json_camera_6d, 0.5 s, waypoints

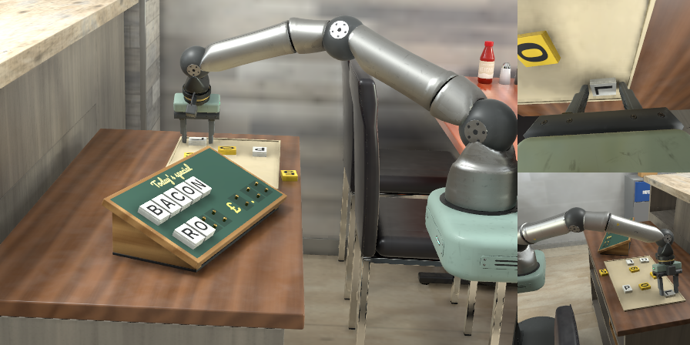R -154 -88 2180, -3 77 63, -100 -2 -2, 55. Camera 590, 3 -95 -30
{"arm": {"position": [-0.154, -0.088, 2.180], "rotation": [0.001, 0.635, -0.772, -1.000, -0.022, -0.020], "gripper": 0.055}}

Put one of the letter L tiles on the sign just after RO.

{"arm": {"position": [-0.154, -0.089, 2.180], "rotation": [0.001, 0.635, -0.772, -1.000, -0.022, -0.020], "gripper": 0.034}}
